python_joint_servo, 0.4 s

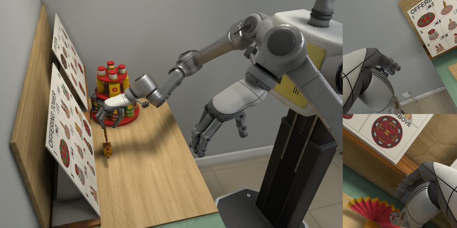R joints 22 46 -36 104 5 -61 63, 687 -343 168, 27 -5 -96, 95 -17 27, 28, tips 15 29 134, 25 73 136, 7 73 135, -11 44 71. L joints 61 62 -27 133 68 -108 69, 572 239 515, 0 0 -100, -100 0 0, 104, tips 9 10 133, 25 -112 135, 7 -113 135, -11 -113 131. Torso joints 817. Base. Camera 907 649 948, -37 -72 -59, -90 43 4
right.servo_j([0.379, 0.810, -0.632, 1.812, 0.082, -1.068, 1.095])
right.gripper.move(0.028)
right.move_thumb(0.015, 0.029, 0.134)
right.move_index(0.025, 0.073, 0.136)
right.move_middle(0.007, 0.073, 0.135)
right.move_ring(-0.011, 0.044, 0.071)
left.servo_j([1.071, 1.084, -0.467, 2.319, 1.187, -1.878, 1.197])
left.gripper.move(0.104)
left.move_thumb(0.009, 0.010, 0.133)
left.move_index(0.025, -0.112, 0.135)
left.move_middle(0.007, -0.113, 0.135)
left.move_ring(-0.011, -0.113, 0.131)
torso.move(0.817)
base.move(0.000, 0.000, 0.000)

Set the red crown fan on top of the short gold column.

right.servo_j([0.382, 0.806, -0.644, 1.786, 0.074, -1.046, 1.104])
right.move_thumb(0.015, 0.028, 0.134)
right.move_index(0.026, 0.073, 0.136)
left.servo_j([1.069, 1.083, -0.468, 2.319, 1.185, -1.877, 1.196])
